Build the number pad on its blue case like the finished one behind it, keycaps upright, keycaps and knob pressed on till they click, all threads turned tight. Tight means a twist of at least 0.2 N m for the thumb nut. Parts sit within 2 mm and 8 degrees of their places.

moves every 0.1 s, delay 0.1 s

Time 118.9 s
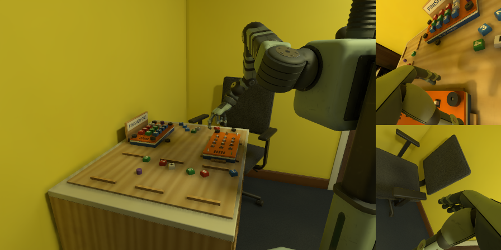C520 R651547517499600500487500599080t513490603i518589604m503590605r489590602e711477466 L536589497500600500590500544071t512502604i520418606m506417605r492466555e561488466

L499501498500487500500t500489500i500508499m500511500
L499500498500486500500t500489500i500509500m500511500
L499500498500486500500t500494500i500510500m500511500
L499500499500488500500t500495500i500511500m500510500
L500500499500489500500t500497500i500505500m500505500
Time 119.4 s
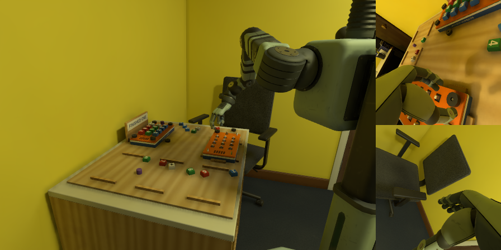C520 R651547517499600500487500599080t513490603i518589604m503590605r489590602e711477466 L536590497500600500576500564041t512487604i520433605m506434605r492466555e560492467

L500501498500490500500t500497500i500505500m500503500
L499504498501494500500t500497500
L499507499i500502500m500502500
L500509499t501493499i500504499m500504499r500500498
L499508499t500499500i501500500m500501500r500501500
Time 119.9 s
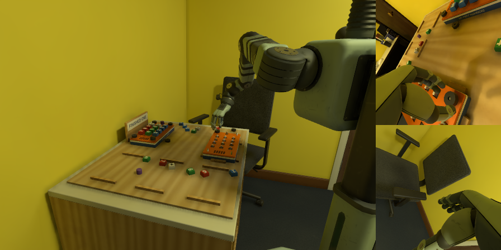C520 R651547517499600500487500599080t513490603i518589604m503590605r489590602e711477466 L536592497500600500568500573031t512483604i520439605m505439605r492466555e559496468

L499506499i500499500m500499500
L499505498m500498501r500500501
L499503498
hold
L500500499
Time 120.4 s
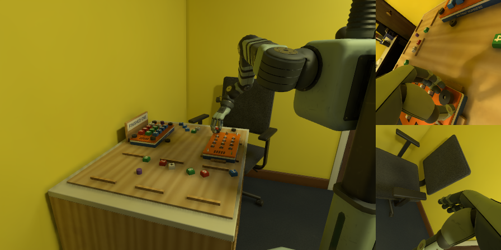C520 R651547517499600500487500599080t513490603i518589604m503590605r489590602e711477466 L536595497500600500569500573030t512482604i520439605m505439605r492466555e559498469

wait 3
Lt500496500i500503500m500504500
Lt500495500i500504500m500505500
Lt500495500i500504500m500506500
Lt500496500i500504500m500506500
Lt500501500i500504500
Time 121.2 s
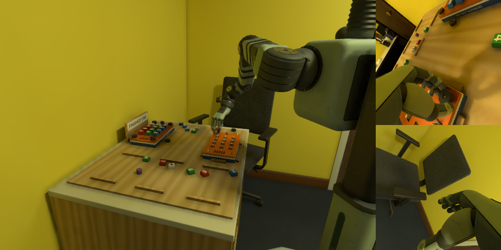C520 R651547517499600500487500599080t513490603i518589604m503590605r489590602e711477466 L536595497500600500569500573022t512478605i520443605m505444606r492466555e559499469

Lt500501500i500504500m500500499
Lt501487497i500504499m499507497r500500499
Lt503473491i499509497m499512495r500500497
Lt503472489i498510496m499513494
Lt502476491m500512495
L499499498500506500500i498511496m500514494r500500498
L499499498500517500500r500500498
